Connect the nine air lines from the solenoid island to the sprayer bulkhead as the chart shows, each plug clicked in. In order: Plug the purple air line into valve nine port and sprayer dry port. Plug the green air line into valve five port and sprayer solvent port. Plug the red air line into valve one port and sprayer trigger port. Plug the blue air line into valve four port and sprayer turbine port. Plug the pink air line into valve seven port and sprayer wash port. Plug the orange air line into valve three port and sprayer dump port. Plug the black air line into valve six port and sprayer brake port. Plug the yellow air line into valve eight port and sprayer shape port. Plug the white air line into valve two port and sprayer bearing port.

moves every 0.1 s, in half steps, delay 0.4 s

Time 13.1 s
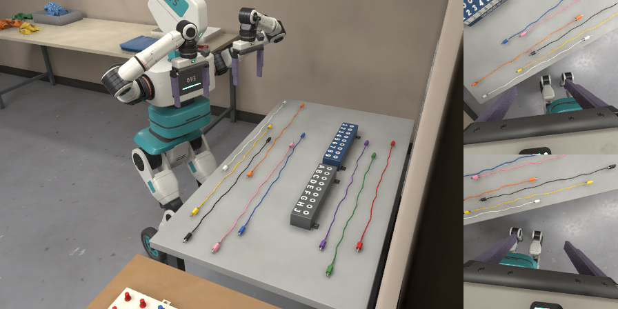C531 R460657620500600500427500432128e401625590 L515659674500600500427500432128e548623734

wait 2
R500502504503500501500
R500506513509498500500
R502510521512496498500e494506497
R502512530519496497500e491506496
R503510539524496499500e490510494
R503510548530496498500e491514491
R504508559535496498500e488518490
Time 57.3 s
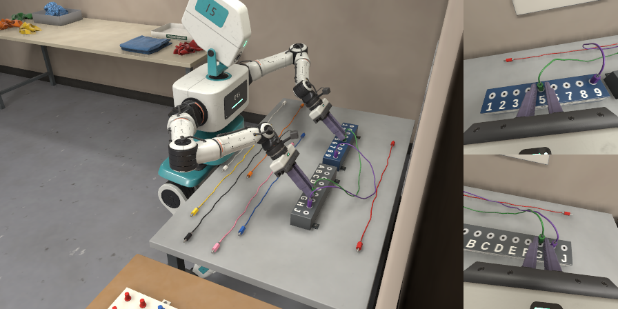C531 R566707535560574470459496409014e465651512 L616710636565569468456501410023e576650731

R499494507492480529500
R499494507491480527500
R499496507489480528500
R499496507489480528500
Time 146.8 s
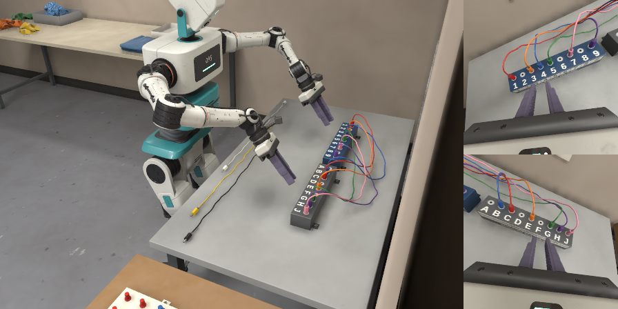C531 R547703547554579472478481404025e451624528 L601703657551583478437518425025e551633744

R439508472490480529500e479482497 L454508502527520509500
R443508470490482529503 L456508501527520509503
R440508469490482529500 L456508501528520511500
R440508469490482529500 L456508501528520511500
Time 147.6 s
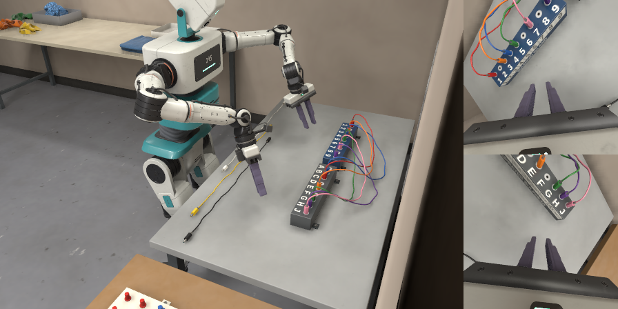C531 R520707535524592470520465408025e440618526 L581706657535594503414533460028e556627729

R440506469490482529500e488512497 L457506503527520509500
R440508469490482529500e488512497 L459506502528520511503
R442508468489480528500e483514497 L459508502528520511500
R442508468489480528500e483516497 L456510501527520509500
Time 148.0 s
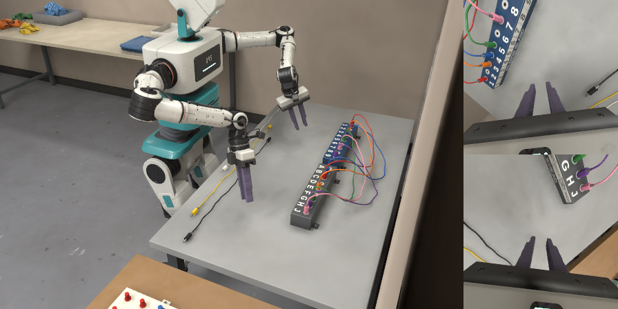C531 R507708528508594466541466415029e436618525 L571708658530594517408533480028e558627719

R439508467490482529500e488512497 L456508501527520509500
R441508466490482529503e490512498 L457508503527518509500
R439510467490482529500e481520498 L457512503527518509500e494506438
R439512467489480528500 L456512501527520509500e489500432
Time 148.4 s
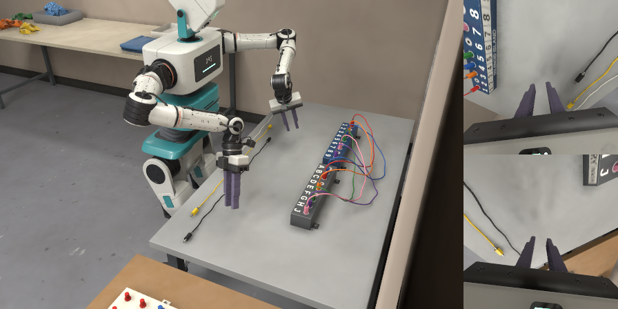C531 R494710521494591459560471426029e432622524 L561710659527591532404528502031e558627707

R439512465489480528500e484512499 L455510500527520509500e482488426
R439512465490482529500e482518500 L454514502527520509500e481496429
R441514466490482529500e482520500 L456514501527520509500e479508435
R447512470490482525500e480518501 L462512501524518508500e476504438
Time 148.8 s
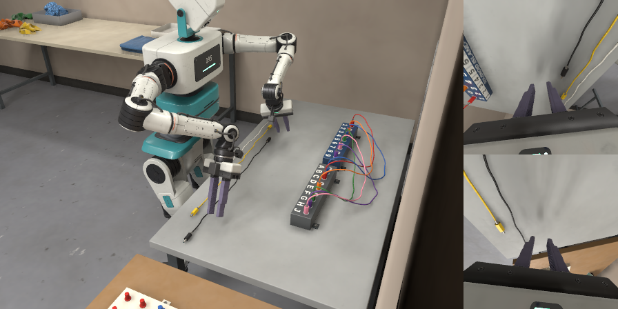C531 R480712513481584450576480438032e428624524 L552712659527584547404518521031e557628693

R456510475492486520500e481516503 L470510502519514506500e476500447
R466506481494490514500 L476508501513510505500e483506466
R481504489497494508500 L485504501508506503500e491508482
R488502495498498505500 L491504500504502503500e496506491
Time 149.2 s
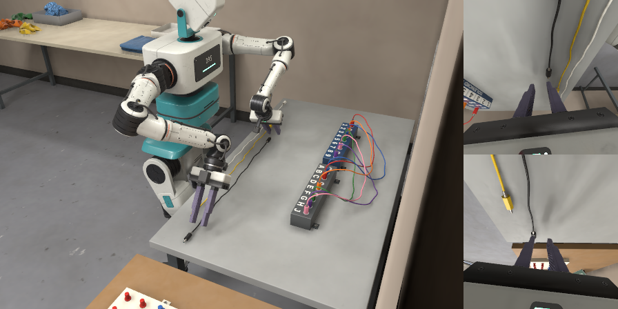C531 R466715505471574440588495452032e424628524 L541715659530574560408505540031e552628678

L497502499501502502500
R497502499499498503500 L500500500501502502500
L500500500
R500500500
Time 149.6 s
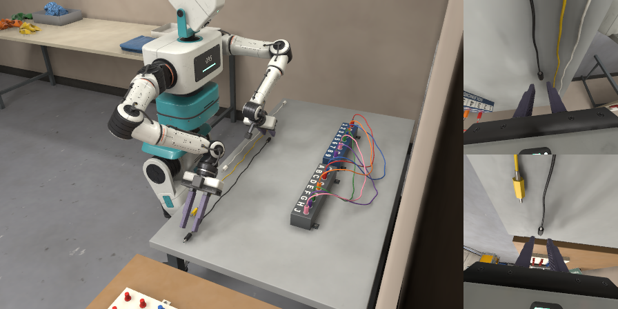C531 R462716503469571437590499456032e422630524 L538716659531571563410501543031e549629673

hold
hold
hold
hold
L500502500
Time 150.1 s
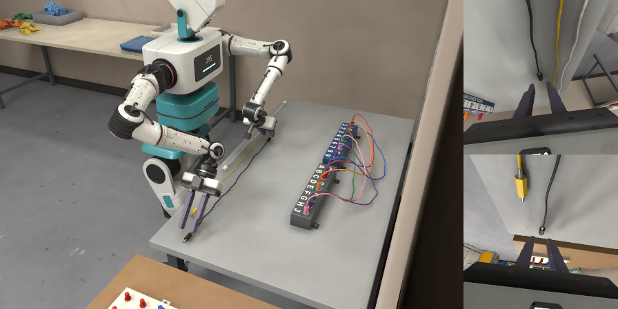C531 R462716503469570436590500456032e422630524 L538716659531571563410500544031e549629673

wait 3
R500512500500500500491 L498512501500500500492
R501524502 L498524501
R501526502e507518501 L498526501
R500522500 L498522501
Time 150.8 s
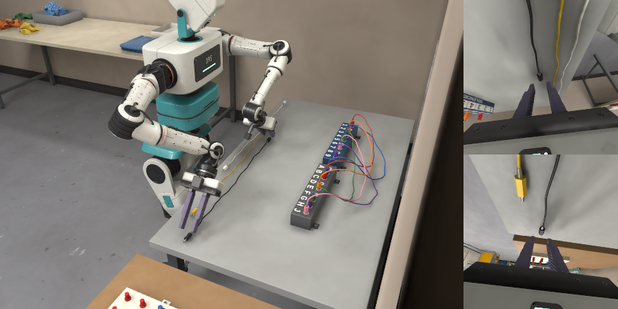C531 R462717503469570436590500456032e422630524 L538717659531571563410500544031e549629673

R500520500 L500518500
R502516499 L502516499
R500510500 L500510500
L500504500500498500500
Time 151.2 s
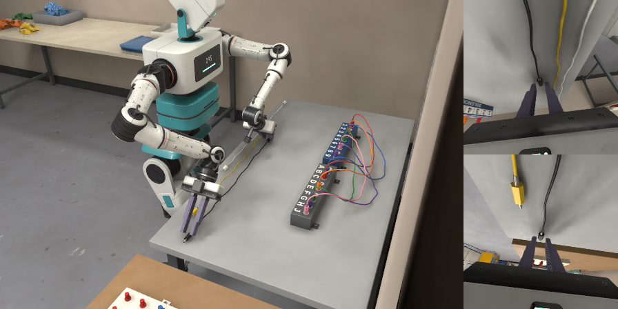C531 R461721503469570436590500456023e424633524 L538722660531571563410500544023e548633672

hold
R500502500502500499476 L500502500500500500476
hold
hold
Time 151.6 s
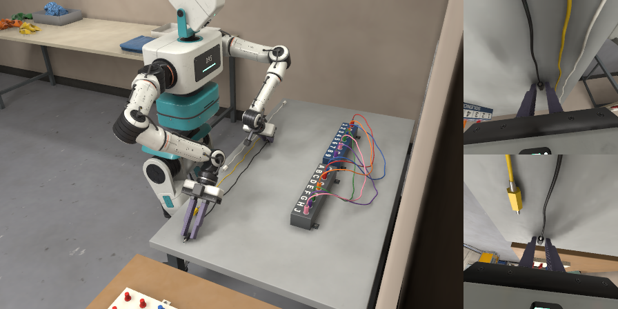C531 R462724503469570436590500456024e425634524 L538724660531571563410500544023e548634671

hold
hold
hold
R500498500 L500498500
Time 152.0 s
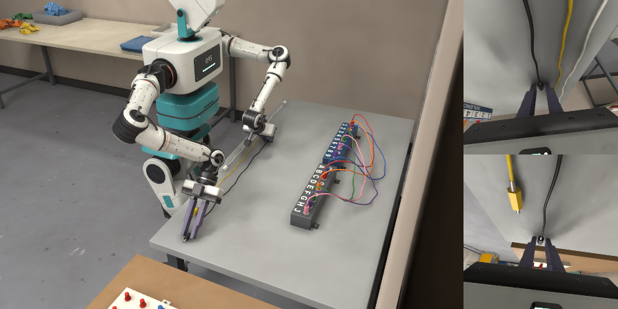C531 R462724503469571436590500456015e424634524 L538724660531571564410500544015e548634671

R506478504501502497500 L501478493497498499500
R515454508501506493500 L505454487492494497500
R529438515504510489500 L515436486488490497500
R547430519506512484500 L532430489484488494500
R565432524506514481500 L552434497481486494500e519436553
R578440527507516479500 L567440505480484492500
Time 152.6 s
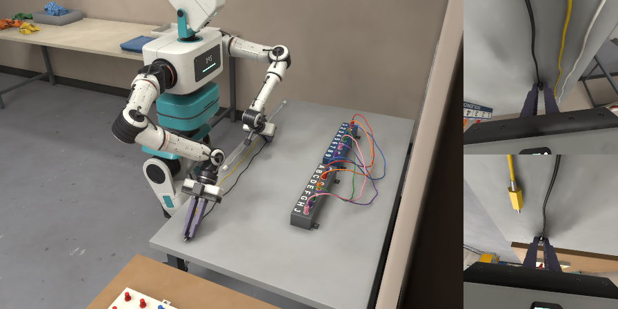C531 R463720504470572437589499455014e423632524 L538720658530572562410501543014e549631672

R586444529507518479500 L576444510479482493500
R588448530508518476500e550472502 L579448512479482493500
R590450529508518476500e548474503 L582450513478482491500
R589452528508518476500e552480506 L585452514477482489500
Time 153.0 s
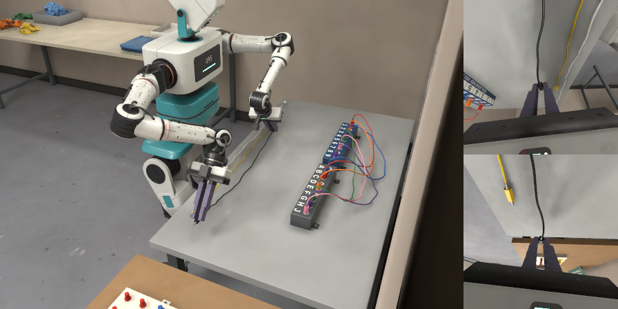C531 R477704509475579444583488445014e426628524 L549704657528580554406512531014e553618684

R590454529508518476500 L585454514476484492500
R593454530508516476500 L588454515476484492500
R594454528508518476500 L589454514475482490500
R595456527507518474500 L588454512475480490500
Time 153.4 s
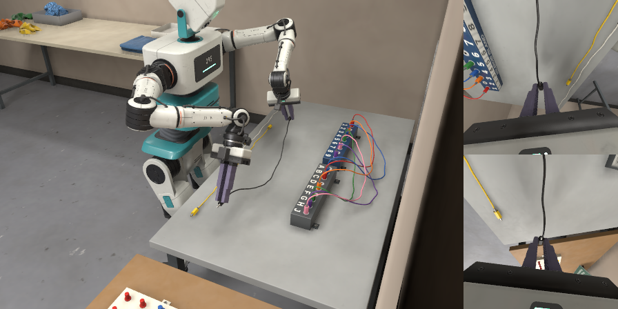C531 R497692516482586453571478433014e438623525 L567692660526587543403522514014e556609702

R596458524508518471500 L589456510475480490500
R597458521508520471500 L591458509475480490500
R596460518508520471500e546484522 L589462503472480489500
R594464514508520471500e542484522 L588466502472480489500e494498521
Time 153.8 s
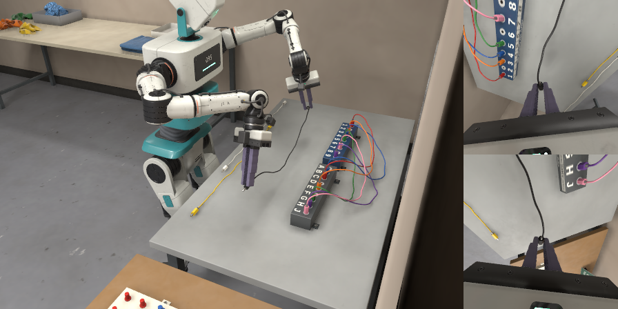C531 R518682522492592461555471422014e451620528 L587682663526592529404529495014e555607716

R589468510508520471500 L583468497472480489500e497498512
R585474505510520471500 L579472493472480489500e501504506
R580480499509520469500 L576480487472480489500e501508502
R576486492507520470500 L572484483471480487500
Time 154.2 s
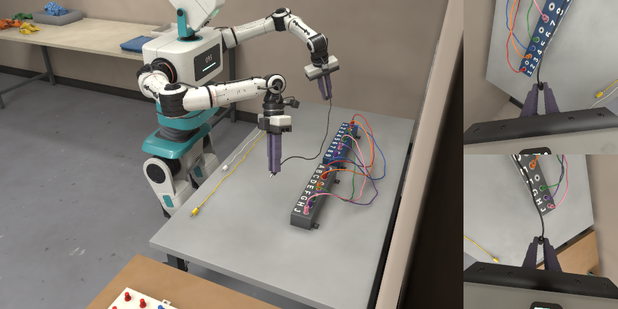C531 R539673526506594467535467412014e462617533 L607674664529595514409532474014e554607722

R571492485508520471500 L566490475471480487500
R566496481508522471500 L562496472472480489500
R564502480508522471500 L557500466472480489500
R562506481508520471500 L552504461472478489500
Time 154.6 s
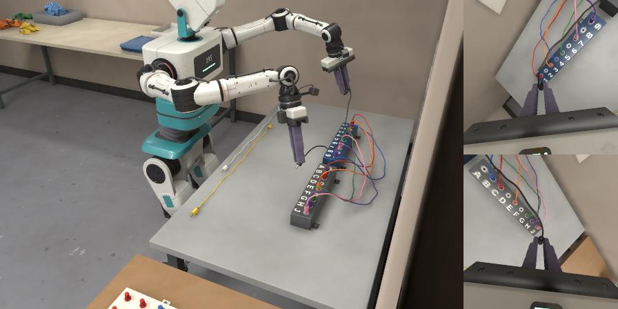C531 R555669527521594472516468407014e469617537 L622669662534594501416531455014e555609722

R563510492507520470500 L542510455472478489500
R560516500507520470500e509516505 L535514449472480489500e505514487
R560520518510520471500 L523520442471480490500
R557528534508520471500 L508528434471480490500
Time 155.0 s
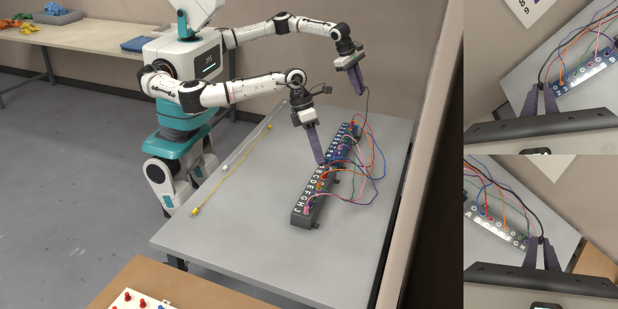C531 R572668523538589474492475404014e473620539 L637668655544589486429525434014e556613719

R553538554507520474500 L486538422475482490500
R545542574508516476500 L469544417478484491500
R531544585507514479500 L451544424479486493500e503512483
R512542588505514482500 L435540436481486494500
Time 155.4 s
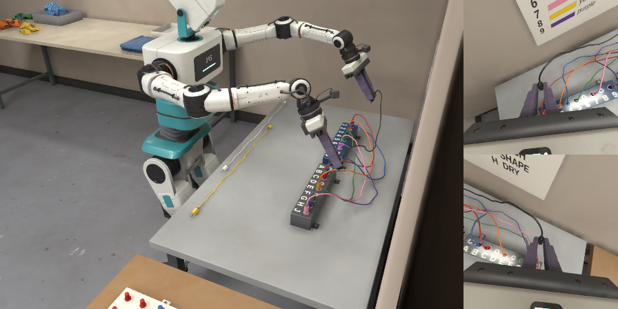C531 R584672525550582473474485405014e476625541 L643672644552582476441515421014e557617715

R480530586505510487500e496516497 L420528464485490496500
R449520578505506491500e478510482 L407520492490494498500
R426514563504504494500e464506471 L406516522496496500500
R418520547 L415520535498498501500
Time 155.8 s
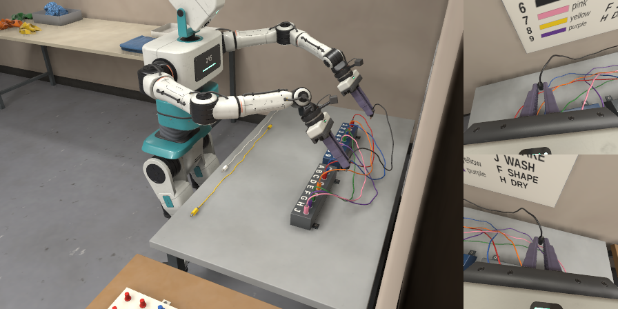C531 R593681542560574470460495408014e479632544 L634681627561574470452505413014e558620712

R447546524501500502500 L449544527
R482574504 L485574510
R505574496 L506576499
R508556494 L510556497e503522483
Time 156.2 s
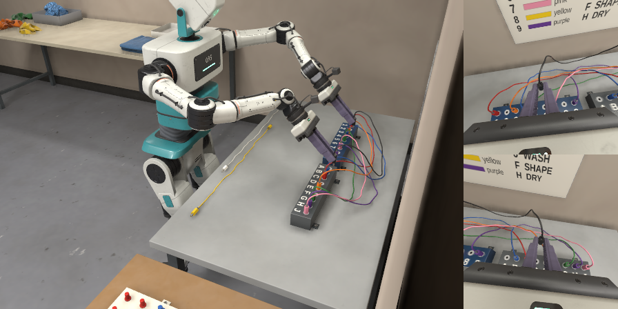C531 R578686559564570469456501410014e472634538 L612687627564570468455500411014e557621721

R505534497e504510505 L505532497e503512488
R503518496 L504516498
R503508496 L502510499
R500506500
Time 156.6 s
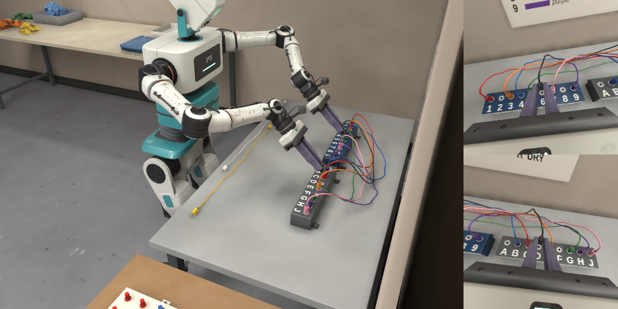C531 R577700559563571469456500410014e472642539 L611700628563571468456500410014e558628719

hold
L500500500
R500500500
hold
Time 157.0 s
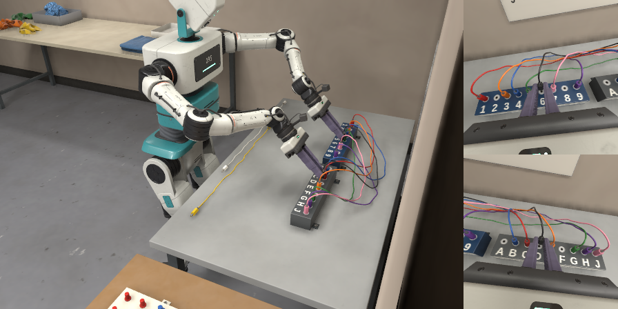C531 R578704559564571469456500410014e473642540 L611704628563571468456500410014e558629719

hold
R500506500 L501504502
R500510500 L501510502499500498500
R501510502 L501510502
R501510502 L500510500
R500508500 L500508500
R500508500 L500508500
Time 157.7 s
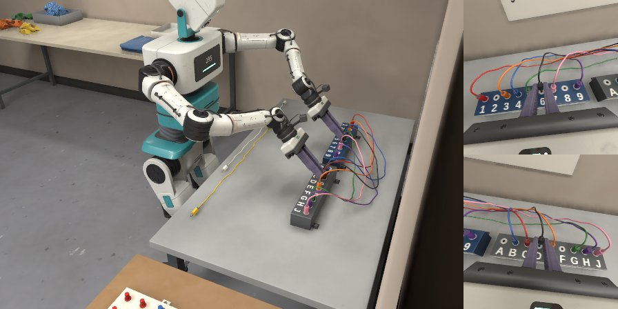C531 R578705559563571469456500410014e473643540 L612704628563571468456500410014e558630719

R500510500 L500508500
R500510500 L500510500
R499512498 L502512499
R499518498 L502518499
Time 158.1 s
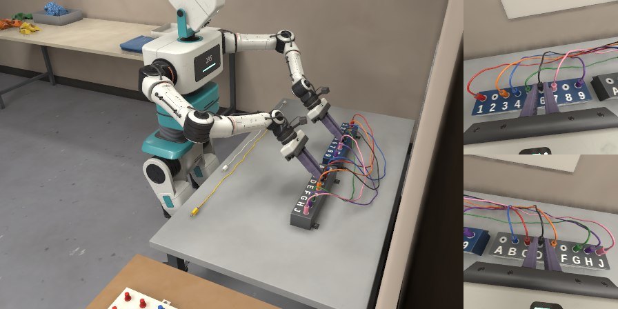C531 R578707559564571469456500410014e473644540 L612707628564570468456500410014e558631718

R499522498500500500500 L502522499
R499524498 L502522499
R501528497 L502526499
R501532497 L502530499
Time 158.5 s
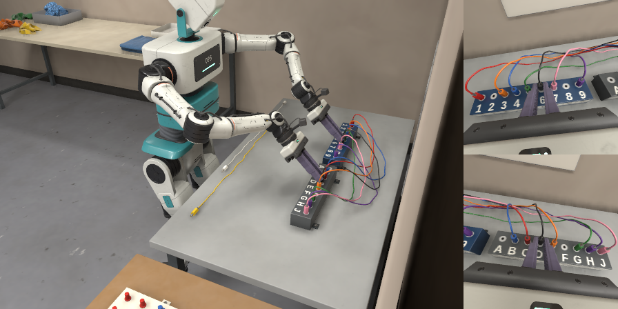C531 R578709559564570469456500410014e473645541 L612709628564570468456500410014e558633718

R501528497 L502528499
hold
R501520497 L502518499
R501512497 L502512499
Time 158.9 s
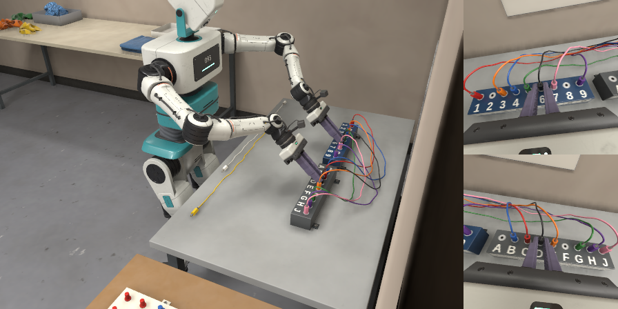C531 R578710559565569469456500410014e472647541 L612710628565569468456500410015e558634718

R501504497 L502504499
R501498497 L502498499e501490497
L502496499e501488497
R499496498
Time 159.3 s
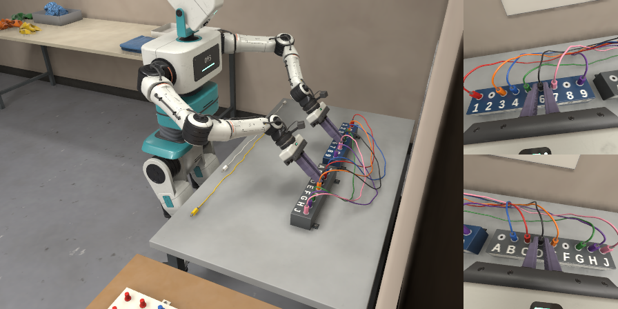C531 R578710559565569469456501410014e472647541 L612710628565569468456500410014e558634718

hold
hold
R500496500500502500514 L500496500500500500515
R500496500500502500508 L500496500499500498508
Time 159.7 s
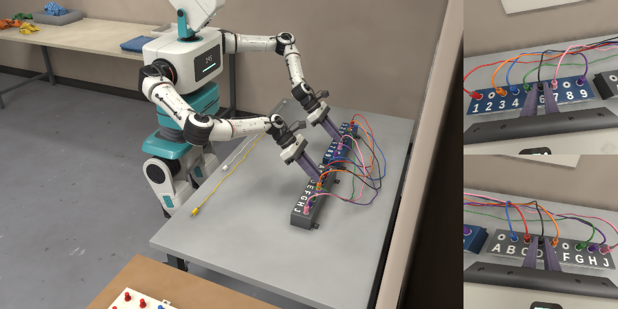C531 R578710559564571469456501410014e472646541 L612710628564570468456500410014e558633718

hold
hold
hold
R498504501
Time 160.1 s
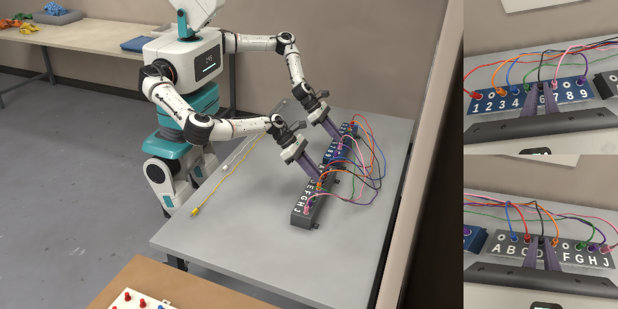C531 R578710559563571469456501410014e473646541 L612710628564570468456500410014e558633718

R491494504 L491494504
R475476512e489484487 L475476512
R455464513497496504500e478472477 L460464522504504503500
R436468509495488513500 L447470533514510506500
